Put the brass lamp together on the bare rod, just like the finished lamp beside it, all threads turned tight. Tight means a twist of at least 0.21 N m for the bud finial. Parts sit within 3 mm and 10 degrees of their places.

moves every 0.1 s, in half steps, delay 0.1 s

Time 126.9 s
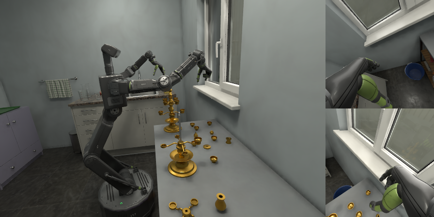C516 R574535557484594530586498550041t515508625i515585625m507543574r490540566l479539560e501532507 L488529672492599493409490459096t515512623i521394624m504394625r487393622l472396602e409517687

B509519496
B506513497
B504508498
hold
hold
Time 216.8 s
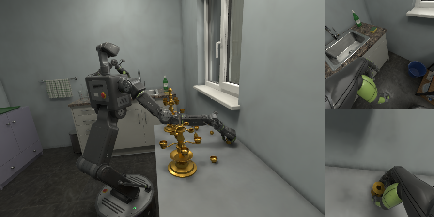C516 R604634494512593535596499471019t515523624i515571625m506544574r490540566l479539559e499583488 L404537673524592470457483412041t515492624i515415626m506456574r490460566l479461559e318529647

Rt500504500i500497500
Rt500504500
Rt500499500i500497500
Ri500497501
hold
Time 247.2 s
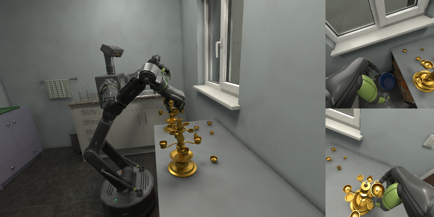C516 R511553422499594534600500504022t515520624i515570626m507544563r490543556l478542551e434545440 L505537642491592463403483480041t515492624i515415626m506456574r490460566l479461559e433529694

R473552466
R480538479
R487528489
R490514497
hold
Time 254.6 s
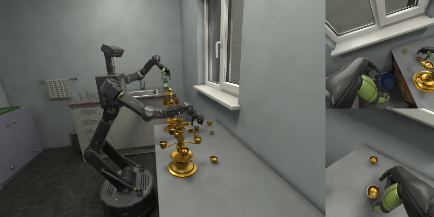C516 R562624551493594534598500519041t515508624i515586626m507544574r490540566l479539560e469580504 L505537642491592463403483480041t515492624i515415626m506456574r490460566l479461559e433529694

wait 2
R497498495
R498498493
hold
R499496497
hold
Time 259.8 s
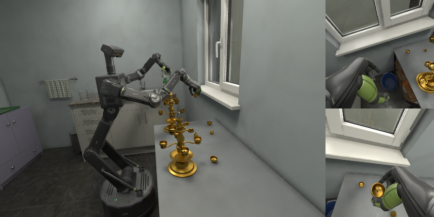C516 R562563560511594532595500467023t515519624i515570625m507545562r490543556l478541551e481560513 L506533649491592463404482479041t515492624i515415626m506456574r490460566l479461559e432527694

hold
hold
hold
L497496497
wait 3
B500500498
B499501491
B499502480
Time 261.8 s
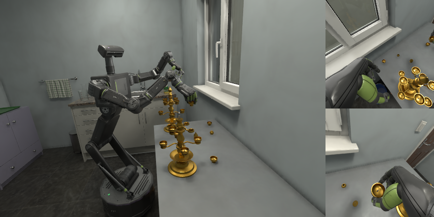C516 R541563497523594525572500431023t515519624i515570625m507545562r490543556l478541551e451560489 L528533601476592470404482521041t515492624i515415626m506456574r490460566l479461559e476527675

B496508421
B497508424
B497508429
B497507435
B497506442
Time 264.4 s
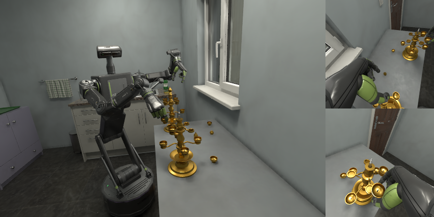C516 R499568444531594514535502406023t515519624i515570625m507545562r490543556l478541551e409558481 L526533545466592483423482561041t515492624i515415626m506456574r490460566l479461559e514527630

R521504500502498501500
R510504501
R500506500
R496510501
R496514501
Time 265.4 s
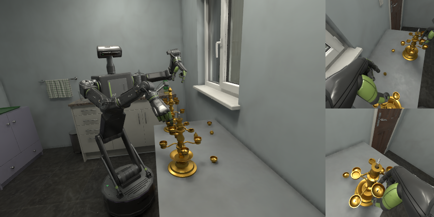C516 R504573445530594516536504407023t515519624i515570625m507545562r490543556l478541551e412556483 L526533545465592483423482561041t515492624i515415626m506456574r490460566l479461559e514527630

hold
R496500501
hold
hold
hold
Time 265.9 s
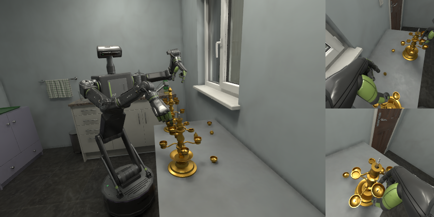C516 R504573445530594516536504407023t515519624i515570625m507545562r490543556l478541551e412556483 L526533545465592483423482561041t515492624i515415626m506456574r490460566l479461559e514527630

Rt500507499i501494499 L505510504499496497500
Rt499500500i500499500 L516524507499492497500
Rt500498500i500502500 L529542514499490497500
R496498501t500496500i500504500 L539556515497490497500
R490490499t500490500i500512500m500499503r500499502l500499501 L549570518497490497500
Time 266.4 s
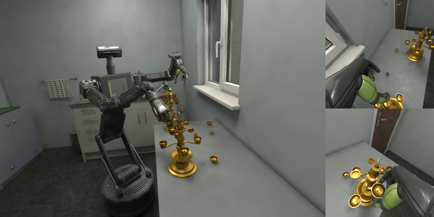C516 R504574444530594516536505407026t515517624i515572625m507545562r490543556l478541551e412556483 L532540547468593480419484557041t515492624i515415626m506456574r490460566l479461559e513530634

R480480496496502499500t500490500i500513500m500498507r500496503l501497503 L556578520497490497500
R462480494492502498500t500494500m500498507r500499505l501498505 L560582524499488496500
R444488492489502496500m500500506r500499504 L560582524499488496500
R423498490487502494500m499501505r500501505l500500502 L558582521497490495500
R407510489485502493500l500500502 L560584522497488495500
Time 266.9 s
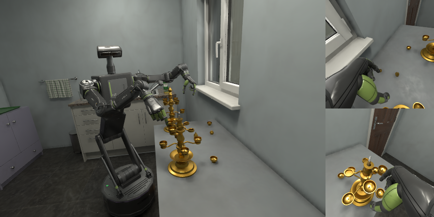C516 R495570443533594509534497406041t515508624i515585625m507543571r490541561l479539556e406561480 L548562553473593476414488549041t515492624i515415626m506456574r490460566l479461559e510536643

R397518492485500495500m500500502r500500502 L562584524497488495500
R394520495485500495500t500501500m500500501r500500502l501500502e401556482 L562582529497486495500
R392520496485500495500 L562582531497486495500
R390516496485500495500r500499501l500500502 L561580532497486495500e498514499
R391510492485500495500r500499501 L560578536499486496500e499514496
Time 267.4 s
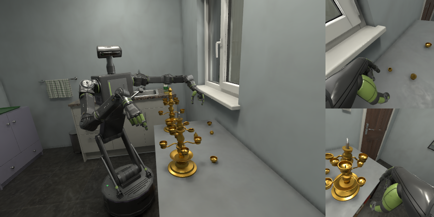C516 R465576440538592493532480408041t515508624i515585625m506543574r490541565l479539559e374580475 L567588561480594471408492538041t515492624i515415626m506456574r490460566l479461559e508542646

R394506489485498495500 L560576541499484496500e501518492
R405502488487498496500 L559578545499486496500
R418498488489500496500 L558574548497486495500
R440498491489502496500 L555574550497486495500
R458498493490500497500 L553574549500486494500
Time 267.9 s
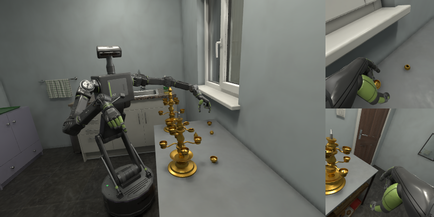C516 R443576437542589482532468411041t515508624i515585625m506543574r490540566l478539560e352584476 L582607572487594468404496527041t515492624i515415626m506456574r490460566l479461559e508546644

R478498495494500498500 L546568540500486494500
L536560531499486496500
L524548518499488496500
L512538508499492496500
R496498501 L503518503
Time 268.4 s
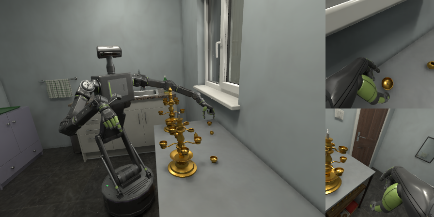C516 R440576436543588479531464412041t515508624i515585625m506543574r490540566l478539560e346584477 L593624581494594466401499516041t515492624i515415626m506456574r490460566l479461559e509555638

L497504501501498498500
hold
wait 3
R498498499
R498498499 L499494497
hold
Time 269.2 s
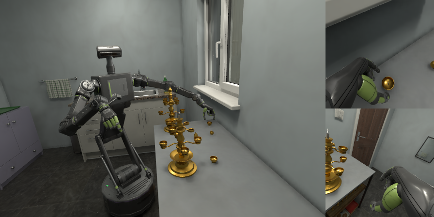C516 R439576436542588479531464412041t515508624i515585625m506543574r490540566l478539560e346584477 L593626581496594466401500514041t515492624i515415626m506456574r490460566l479461559e509556636

hold
hold
L494510492t500495500i500504500
L494522485502498501500
L492530485i500504500
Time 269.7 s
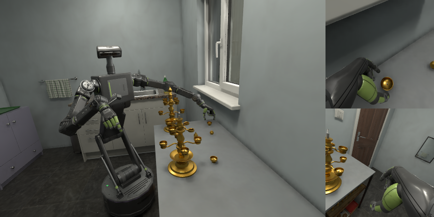C516 R439576436542588479531464412041t515508624i515585625m506543574r490540566l478539560e346584477 L593628579495594467401500514036t515488624i515418626m506456574r490460566l479461559e509558634

L495528488t500497500i500504500
L496522494t500497500i500505500
L497510497500500500500t500497500i500505500
L498502499t500496500i500506500
Lt500496500i500506500
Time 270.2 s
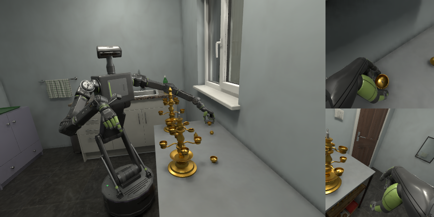C516 R439576436543588479531464412041t515508624i515585625m506543574r490540566l478539560e346584477 L593634577495594467401500514029t515484624i515424626m506456574r490460566l479461559e509560631

Lt500496500i500507500
Lt500496500i500507500
Lt501498500i501504499
Lt501492499i502508498m500500499r500500498l500500499
Lt501487498i502512497m500500497r500500497l501500497
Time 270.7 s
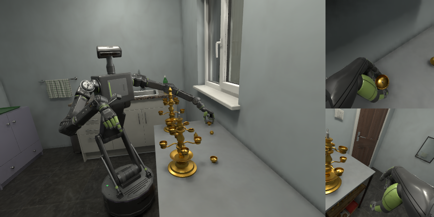C516 R439576436542588479531464412041t515508624i515585625m506543574r490540566l478539560e346584477 L593634577495594467401500514025t515482625i515429626m506456574r490460566l478461559e509561631

Lt501486497i501512497r500500497
Lt501485497i501513497m500500497r500500497l501499497
L496496501i501514497m500500497r500500497
Lm500500497r500500497l500500498
L497496501m500500497r500500497l500500498
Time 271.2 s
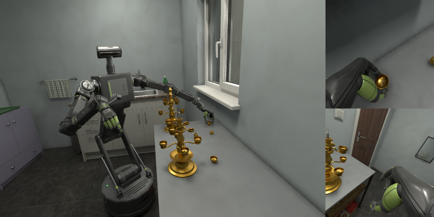C516 R439576436542588479531464412041t515508624i515585625m506543574r490540566l478539560e346584477 L593634577495594467401500514023t515480624i515430625m507456568r490460561l479460555e509561631

hold
Lt500487498m500500497r500499497l500499498
L498492499
L498488499m500500497l500499498
L497486501t500486497m500499498r500499499
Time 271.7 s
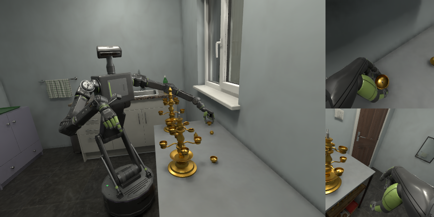C516 R439576436542588479531464412041t515508624i515585625m506543574r490540566l478539560e346584477 L593633577495594467401500514023t515481624i514430625m507456565r490459558l478459552e509561631

L496484501
L496482501
L496478499r499499499
L494470498
L489460494e503474518
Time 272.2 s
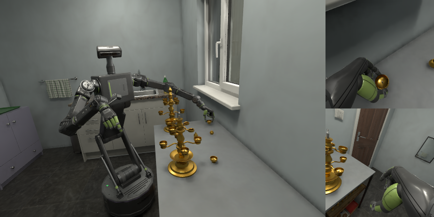C516 R439576436542588479531464412041t515508624i515585625m506543574r490540566l478539560e346584477 L593629577495594467401500514023t515481624i514430625m507455563r490458556l478458551e509559633

L479448487500502500500e503466524
L467438479
L453430470499504502500
L443424462
L435422460500504500500
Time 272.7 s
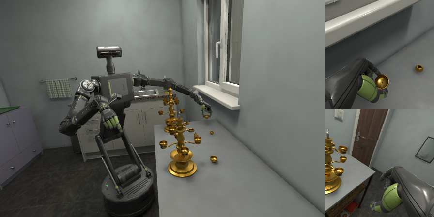C516 R439576436542588479531464412041t515508624i515585625m506543574r490540566l478539560e346584477 L585615572494594467401499515023t515481624i514430625m507455563r490458556l478458551e509550640

L431422459500504500500
L431424461500504500500
L429426460500506500500
L428428462
L426428463499504502500
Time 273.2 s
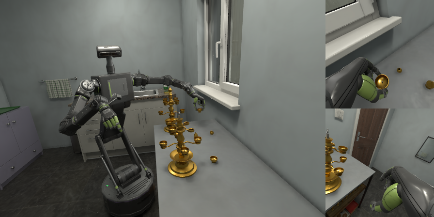C516 R439576436542588479531464412041t515508624i515585625m506543574r490540566l478539560e346584477 L567595561494594467402500519023t515481624i514430625m507455563r490458556l478458551e507543647

L425428465499506502500
L425428467
L424428469500504500500
L423428471500506500500
L423428473500506500500e510484482
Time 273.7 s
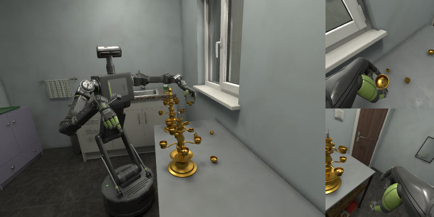C516 R439576436542588479531464412041t515508624i515585625m506543574r490540566l478539560e346584477 L547576551493594467402500522023t515481624i514430625m507455563r490458556l478458551e508540647

L424432475500506500500
L431440480
L442448485499504502500
L453458489
L466468493
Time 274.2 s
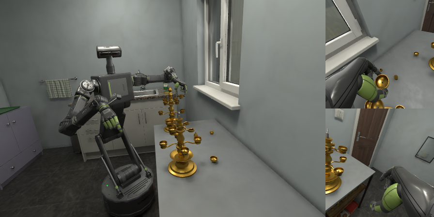C516 R439576436543588479531464412041t515508624i515585625m506543574r490540566l478539560e346584477 L530560546491594467403500526023t515481624i514430625m507455563r490458556l478458551e510537643

L480482498500502500500
hold
hold
hold
hold
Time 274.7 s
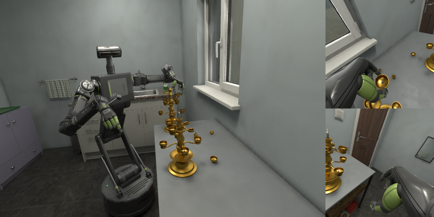C516 R439576436543588479531464412041t515508624i515585625m506543574r490540566l478539560e346584477 L527557545491594467404500527023t515481624i514430625m507455563r490458556l478458551e511536641

hold
L499498502
hold
hold
L497498501
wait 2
B502497502
B507491507
B512484513
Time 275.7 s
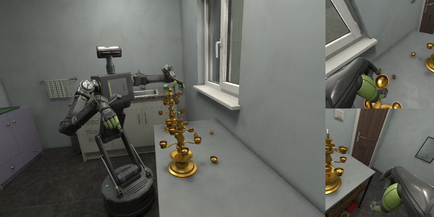C516 R440576436543588479532464412041t515508624i515585625m506543574r490540566l478539560e346584477 L527558545491594467404500526023t515481624i514430625m507455563r490458556l478458551e511536641

B516477518
Lt499486498r500499499 B521471522
B525466526
B529461530
B533457534
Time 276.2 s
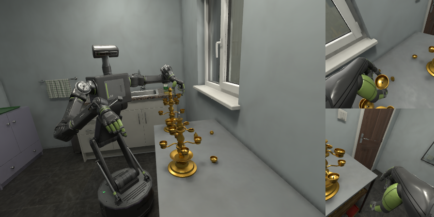C516 R450576419544588483539464415041t515508624i515585625m506543574r490540566l478539560e353584452 L526558536494594466402500518023t513481624i514430625m507455563r490457556l478458551e502536630

B536453538
B538450540
B540447542
B542445544
B544444545
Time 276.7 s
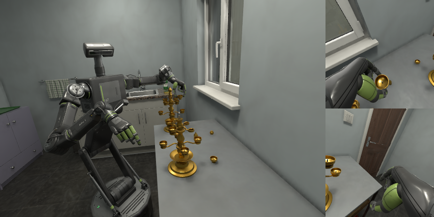C516 R468576399546588489551464422041t515508624i515585625m506543574r490540566l478539560e365584421 L528558525499594466400500504023t513481624i514430625m507455563r490457556l478458551e491536616

B544443545
Lt502486497 B543444544
B542445544
B541447542
B539449541
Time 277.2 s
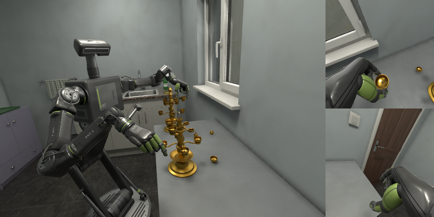C516 R493576376547588497563464431041t515508624i515585625m506543574r490540566l478539560e389584381 L531558510504594466401500487023t514481624i514430625m507455563r490457556l478458551e480536595

B536452538
B533456535
B530461531
B526466527
B522471523
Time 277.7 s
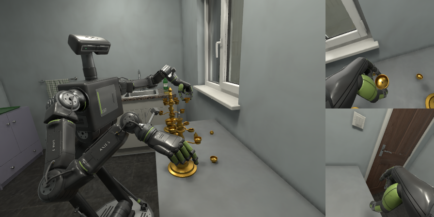C516 R516576361547588504572464440041t515508624i515585625m506543574r490540566l478539560e413584351 L536558499509594467403500474023t514481624i514430625m507455563r490457556l478458551e474536576

B517476518
B512482514
B508489508
hold
hold
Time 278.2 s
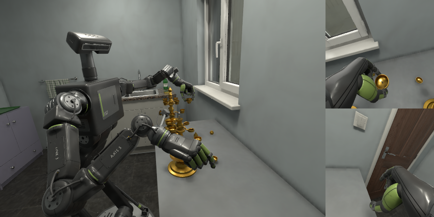C516 R526576355547588506575464444041t515508624i515585625m506543574r490540566l478539560e425584339 L538557495511594468405500469023t514481624i514430625m507455563r490457556l478458551e471536567

hold
hold
L499498497
hold
hold
